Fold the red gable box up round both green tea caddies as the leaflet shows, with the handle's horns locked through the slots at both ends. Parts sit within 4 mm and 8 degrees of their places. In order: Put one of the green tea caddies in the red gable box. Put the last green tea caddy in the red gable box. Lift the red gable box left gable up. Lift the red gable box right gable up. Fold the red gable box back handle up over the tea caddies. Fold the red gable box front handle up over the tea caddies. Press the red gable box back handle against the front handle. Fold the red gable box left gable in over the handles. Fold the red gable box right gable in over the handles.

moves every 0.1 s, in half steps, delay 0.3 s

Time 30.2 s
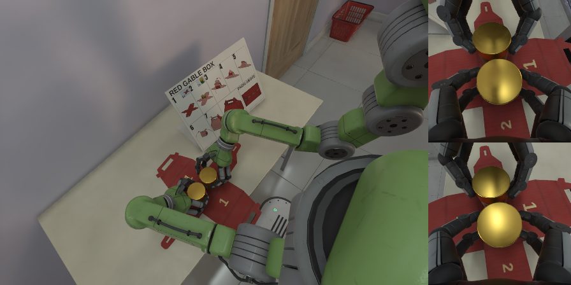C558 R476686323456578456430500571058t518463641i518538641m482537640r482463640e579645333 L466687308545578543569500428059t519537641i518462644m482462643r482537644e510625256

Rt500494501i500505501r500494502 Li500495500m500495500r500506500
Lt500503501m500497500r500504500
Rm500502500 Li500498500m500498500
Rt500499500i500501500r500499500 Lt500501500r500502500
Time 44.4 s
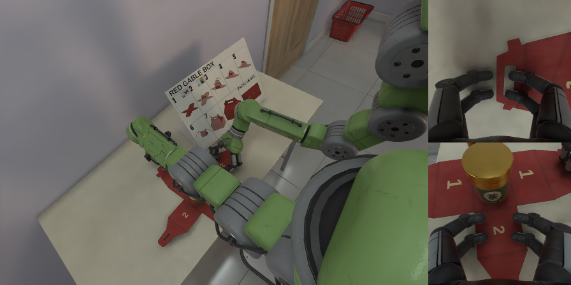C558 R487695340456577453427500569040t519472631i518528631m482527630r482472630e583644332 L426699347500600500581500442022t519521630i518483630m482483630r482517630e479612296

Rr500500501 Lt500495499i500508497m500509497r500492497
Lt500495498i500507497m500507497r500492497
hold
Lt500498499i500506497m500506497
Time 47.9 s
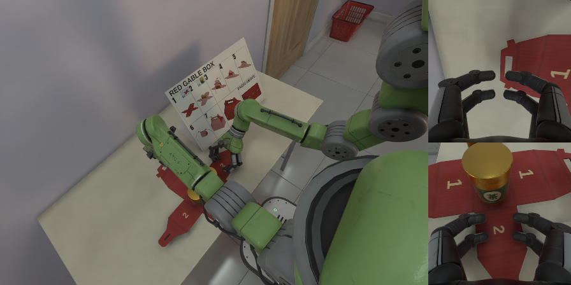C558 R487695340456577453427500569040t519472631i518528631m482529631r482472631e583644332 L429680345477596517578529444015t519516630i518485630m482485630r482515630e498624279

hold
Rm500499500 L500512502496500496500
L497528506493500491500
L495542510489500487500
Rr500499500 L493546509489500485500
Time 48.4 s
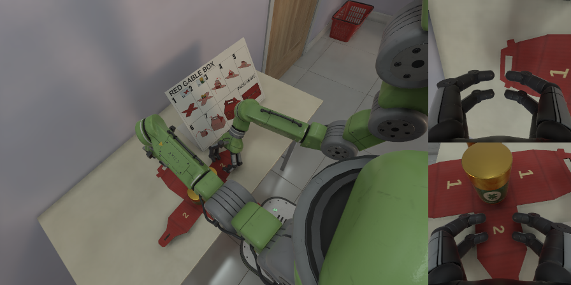C558 R487695340456577453427500569040t519472631i518528631m482529631r482472631e583644332 L429680345477596517578528444016t519516630i518484630m482484631r482516631e498624280

L495540508491500489500
Rr500500499 L498528504495500493500
L500520502
Rm500501500 L500514498
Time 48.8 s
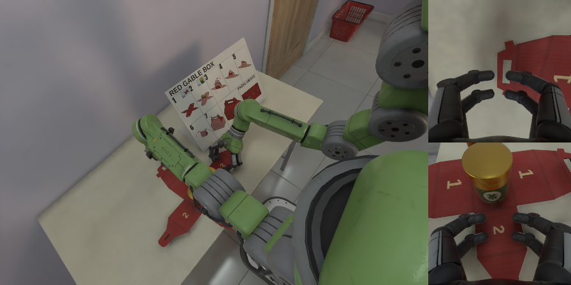C558 R487695340456577453427500569040t519472631i518528631m482528631r482472631e583644332 L428689347487599509580516443017t519516630i518484630m482484631r482516631e492621286

L500514498500500500500
Rr500500501 L500512500
L500508500
hold
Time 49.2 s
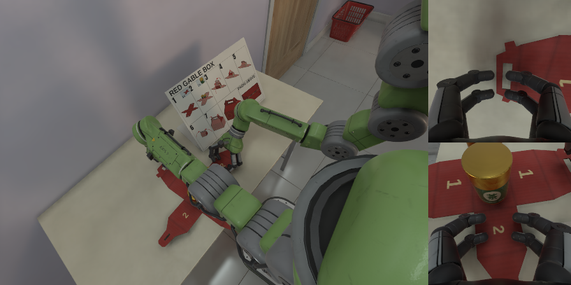C558 R487695340456577454427500569040t519472631i518528631m482528631r482472630e583644332 L428693347489599508581514442017t519516630i518484630m482484631r482516631e489620288

hold
hold
Lt500494500i500505500m500505500r500495500
hold
Lm500505500r500495500
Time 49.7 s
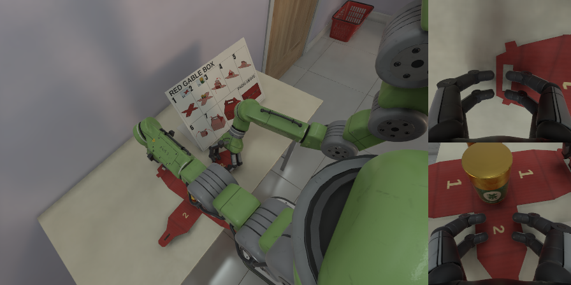C558 R487695340456577453427500569040t519472631i518528631m482528631r482472631e583644332 L427695347489599507581513442017t519516630i518484630m482484631r482516631e488620289

Lt500497500i500505500m500505500r500495500
Lt500497500i500505500m500505500r500495500
Lt500497500m500505500r500495500
Lt500497500i500505500m500505500r500495500
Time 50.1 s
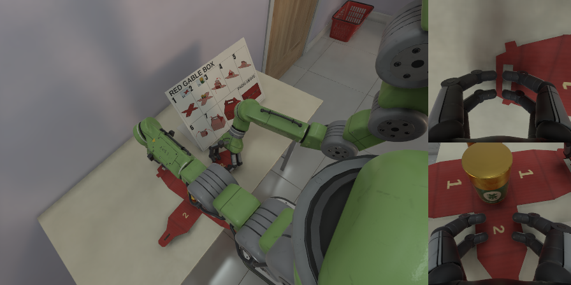C558 R487695340456577453427500569040t519472631i518528631m482528631r482472631e583644332 L427695347489599507581513442006t519511630i518488630m482488631r482511631e489620289

Lt500496500
Lt500500499i500501500m500502499r500498499
Lt500498498i500504498m500505497r500495497
hold
hold
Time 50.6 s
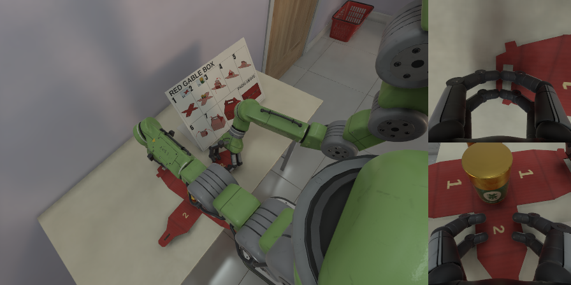C558 R487695340456577453427500569040t519472631i518528631m482528631r482472631e583644332 L427695347489599507581513442000t519507631i518494631m482493632r482507632e489620289

L502494498498500496500t500499499i500502498m500503498r500497498
L500490500495500491500t500503500i500497499m500498499r500502499
L498486500491500489500t500508501i500491500m500491500r500509500
L498484500491500487500t500509501i500490501m500490500r500510500
L500486500493500489500i500492501
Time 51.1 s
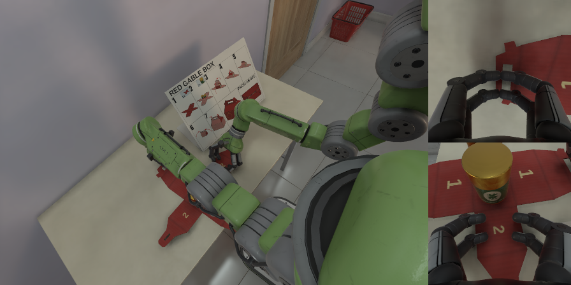C558 R487695340456577453427500569040t519472631i518528631m482528631r482472631e583644332 L428694347491599507581511442000t519507630i518494630m482494631r482506631e488619289

L500488498495500491500
L502492498496500496500
hold
hold
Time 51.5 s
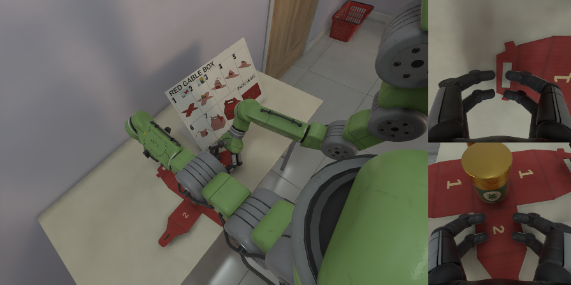C558 R487695340456577453427500569040t519472631i518528631m482528631r482472631e583644332 L427692347498600501581502442016t519516631i518485631m482484631r482516631e483613294

L502498498
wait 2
L498516498
L496534498
L496534498
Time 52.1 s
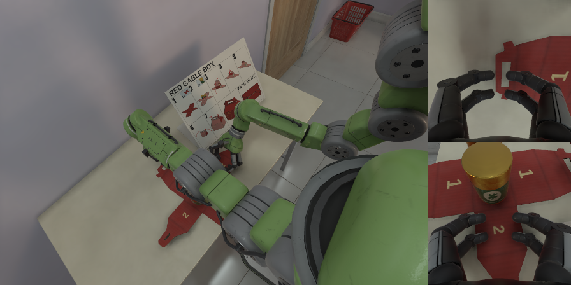C558 R487695340456577453427500569040t519472631i518528631m482528631r482472631e583644332 L427691347500600500581500442017t519517631i518484631m482483631r482516631e482612295

Rr500499500 L498524498
L500518498
L502516498
L502508498
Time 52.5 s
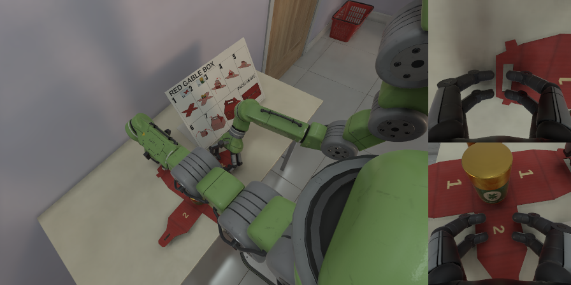C558 R487695340456577453427500569040t519472631i518528631m482528631r482472631e583644332 L427697347500600499581500442017t519517631i518484631m482483631r482516631e480612296

hold
hold
Lt500497500i500503500m500503500r500497500
Lt500495500i500505500m500505500r500495500
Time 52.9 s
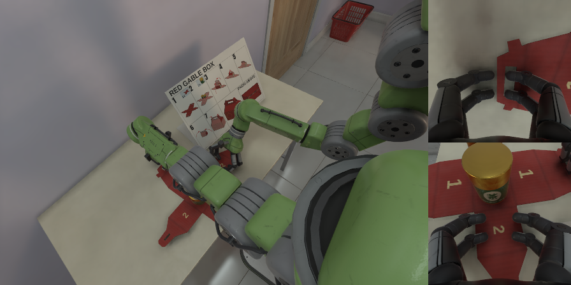C558 R487695340456577453427500569040t519472631i518528631m482528631r482472631e583644332 L426699347500600500581500442017t519517631i518484630m482484631r482516631e479611297

Lt500495500
Lt500496500i500505500m500505500r500495500
Lt500502500i500505500m500505500r500501500
Rr500501500 Li500500501m500505500r500501500
Lt500499499i500502498m500502498r500497498
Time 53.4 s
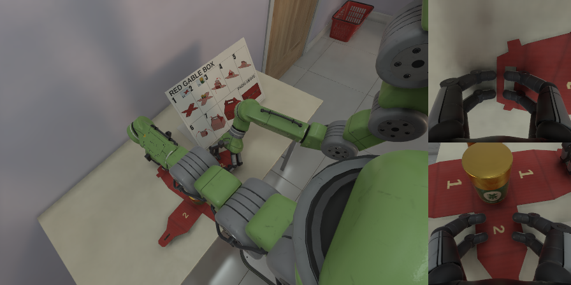C558 R487695340456577453427500569040t519472631i518528631m482528631r482472630e583644332 L426699347500600500581500442009t519513630i518488630m482487630r482513630e479612297

Lt500495498i500505496m500505496r500492496
Lt500493496i500509494m500509494r500488494
hold
Lt500494497
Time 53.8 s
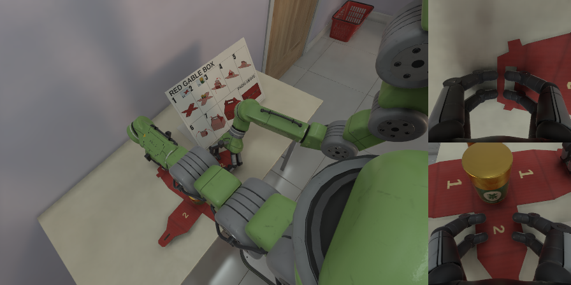C558 R487695340456577453427500569040t519472631i518528631m482528631r482472630e583644332 L426699348500600500581500442008t519514630i518490630m482490631r482514631e479612297

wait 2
Rr500499500 L504492498504500504500
L504480496509500511500
L506470497511500515500
L507466495510500517500
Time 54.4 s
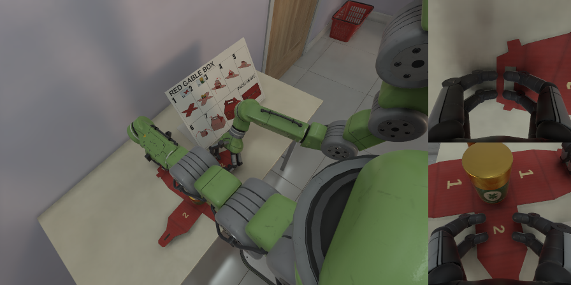C558 R487695340456577453427500569040t519472631i518528631m482528631r482472630e583644332 L426699347499600500581501442007t519513630i518489630m482489630r482513630e479612297

L509464495514500519500
L511460493516500522500
L513454491520500526500
Rr500501500 L515450487521500530500
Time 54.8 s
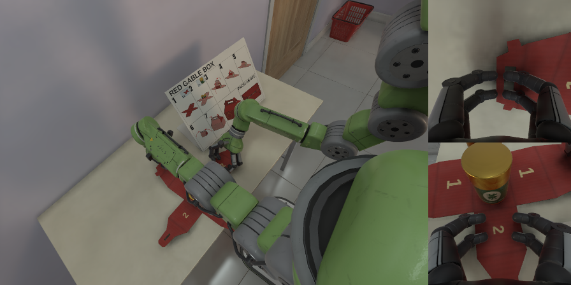C558 R487695340456577453427500569040t519472631i518528631m482528630r482472630e583644332 L427694347488599508581514442007t519512630i518489630m482489630r482513631e487618290

L519448486523500532500
L524450484523500532500
L526452482523500532500
L526454482521500532500
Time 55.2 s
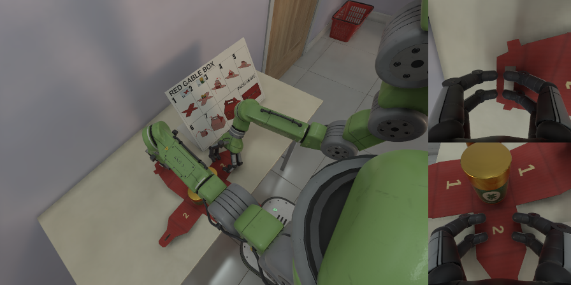C558 R487695340456577453427500569040t519472631i518528631m482528630r482472630e583644332 L429684346469593522575538446007t519512630i518489630m482489630r482513631e500626278

L528456480521500532500
L530458479523500532500
L534460475523500532500
L537462473523502532500
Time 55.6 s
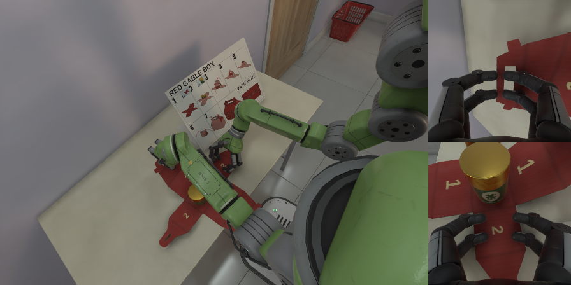C558 R487695340456577453427500569040t519472631i518528631m482528630r482472630e583644332 L433674343450579535564562454007t519513630i518489630m482490630r482513631e514633265

L539464471523500532500
L543466470523500532500
L547470468523500532500
L551472465523502530500
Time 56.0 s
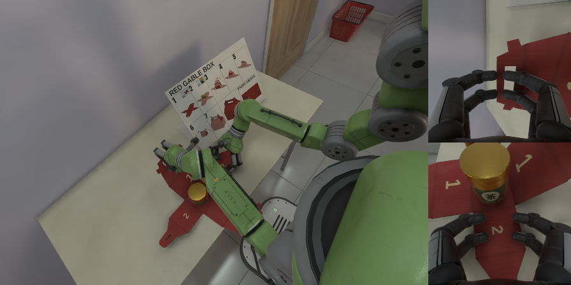C558 R487695340456577453427500569040t519472631i518528631m482528630r482472630e583644332 L440665338434559547548581466007t519512631i518489630m482490630r482513631e527636250

L556476461520502526500
L558480461514500519500
L551486465509500513500
L541492472
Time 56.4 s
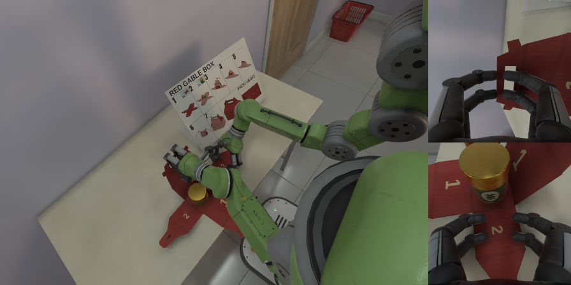C558 R487695340456577453427500569040t519472631i518528631m482528630r482472630e583644332 L449658331424535554529594480007t519513631i518490630m482490630r482513631e537636234

L524496484502500502500t500493495i500509496m500509496r500488493
hold
hold
hold
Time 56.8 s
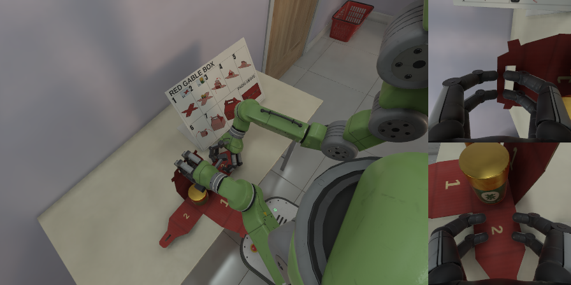C558 R487695340456577453427500569040t519472631i518528631m482528630r482472630e583644332 L458655325421526556521596485007t519513631i518490629m482490629r482513631e541635221

hold
hold
L504502498
L504504500
hold
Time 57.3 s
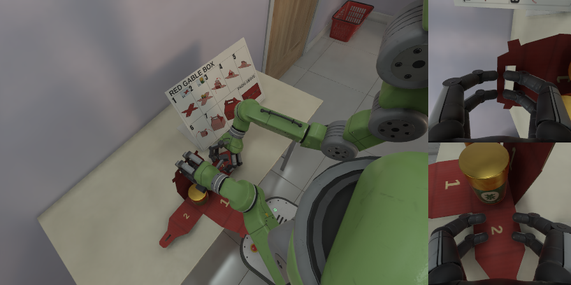C558 R487695340456577453427500569040t519472631i518528631m482528630r482472630e583644332 L458655324421526556521597485007t519513631i518490630m482490630r482513631e541634220

hold
hold
L502500500500500500500t500492494m500508497r500487492
hold
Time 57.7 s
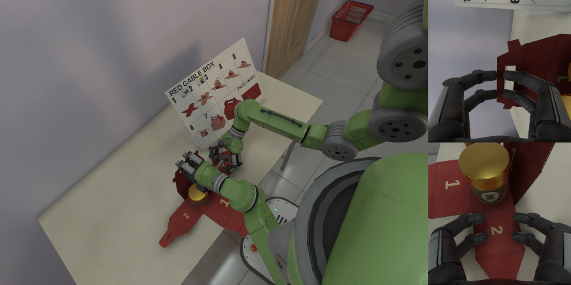C558 R487695340456577454427500569040t519472631i518528631m482528630r482472630e583644332 L459655324421526556521597485007t519513631i518490630m482490630r482513631e541635220

hold
hold
hold
hold
hold
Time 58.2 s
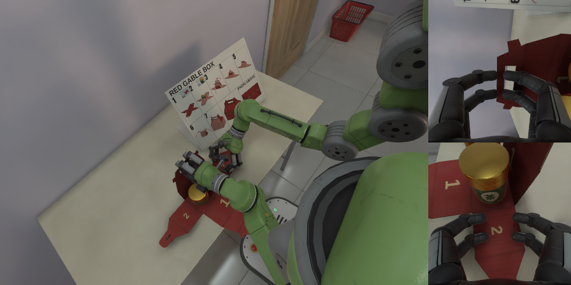C558 R487695340456577453427500569040t519472631i518528631m482528630r482472630e583644332 L459655324421525556521597485007t519513631i518490630m482490630r482513631e541635220

hold
Rt500497500i500503500m500504500r500496500 Lt500495495i500506497m500506497r500491494
Rt500494502i500506502m500507503r500494503 Lt500498499i500502500m500502500r500497499
Rm500508504r500494503 L502502500t500501500i500499500m500499500r500501500
Rt500497502i500504502m500507504r500495503 Lt500502500r500502500
Rm500506503r500496502 L502502498t500503500i500498499m500498499r500503500
Rr500496502 Lt500503500i500497499m500497499r500504500
Lt500506500i500492500m500492500r500506500
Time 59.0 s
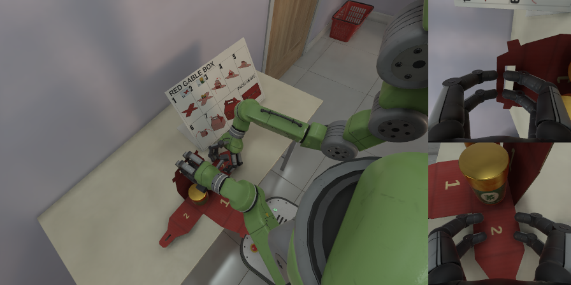C558 R487695340456577454427500569049t519467632i518532632m482532632r482469632e583644332 L459655325421525556521597486007t519512631i518489631m482489631r482512631e541635220

Lt500511500i500488500m500488500r500511499
Lt500512501i500487500m500487500r500511499
Rr500497501 Li500490500m500490500
Rm500504501
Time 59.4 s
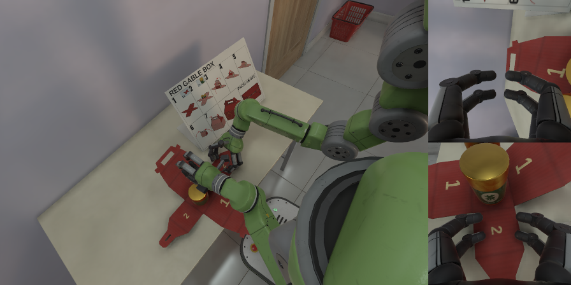C558 R487694340456577454427499569051t519466633i518534633m482534634r482467633e583644332 L459656324421526556521597485015t519517631i518486630m482485630r482517631e541635220

Rr500496501 Lt500501499r500502500
hold
Lt500499499
hold
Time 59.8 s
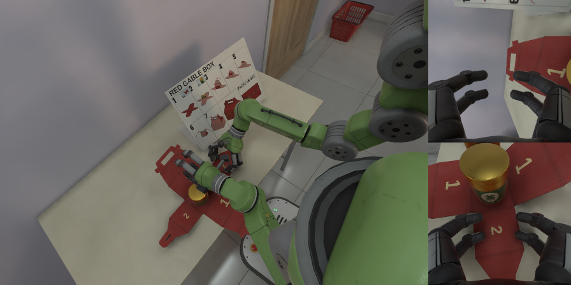C558 R487694340456577454427499569051t519466633i518534633m482534634r482467633e583644332 L459656324421526556521597485040t519528632i518473630m482473630r482527630e541635220

hold
Rm500503500 L500500502498500500500
L498500502496500496500
R502502498m500502500 L494498503493500489500
R502494498 L487496505488500483500
R502482498 L485494509484502476500
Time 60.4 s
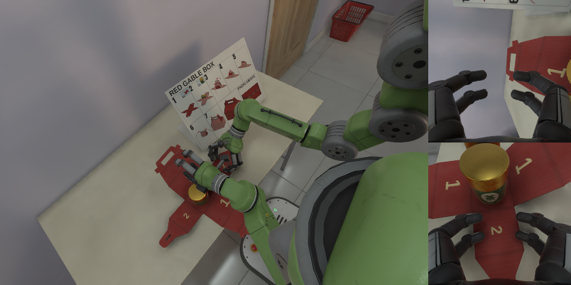C558 R487694340456577454427499569051t519466633i518534633m482535634r482466633e583644332 L459656325421526556521596485040t519528630i518472630m482472630r482528630e541635220

R500464500m500498500r500500501 L483494510482502472500
R502454498r500502499 L483492512481502470500
R509450489502500500500r500503499 L483494512479502468500
R512454479506500501500m500498500 L483494512479502468500
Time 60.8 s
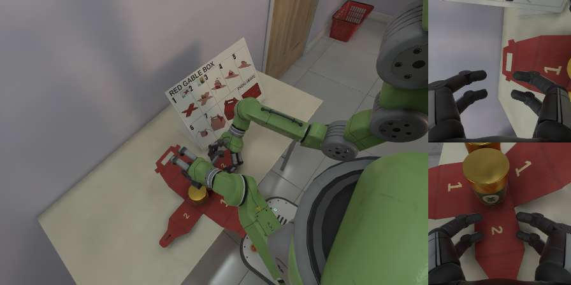C558 R487692340456577454427500569052t519466633i518534633m482537634r482463634e583644332 L456655326426542553534591476040t519528630i518472630m482472630r482528630e541633225

R514470475512498503500 L483492512479502468500
R515486473518498504500 L481492510479502468500
R517496469522500506500 L481494506479500468500
R519500468524500506500 L480498500479500470500
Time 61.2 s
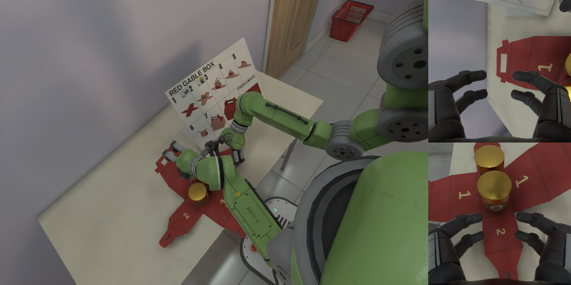C558 R489682337455578456428497569052t519466633i518534633m482535634r482466633e585642331 L452655328439564546552577463040t519528630i518472630m482472630r482528630e536632237

R521504464524500506500 L478500494483502468500
R522504462522500506500 L477504486487502467500
R524506462522500506500 L474510476493502465500
R524506462524500506500 L473514465501502464500
